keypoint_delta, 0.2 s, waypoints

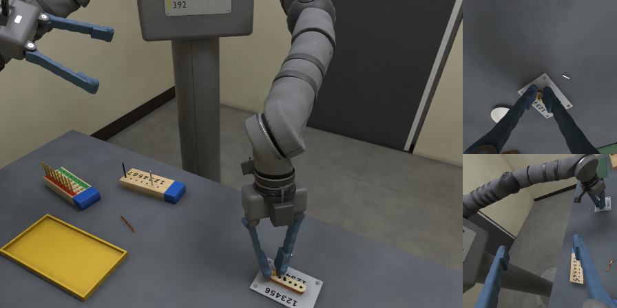R -250 234 654, 89 43 18, -1 40 -91, 124. L 79 519 399, 4 98 -18, 97 0 23, 11. Camera 548, 1 57 82, 100 -1 0

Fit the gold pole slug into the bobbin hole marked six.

R500500500 L500497498507500502493500498
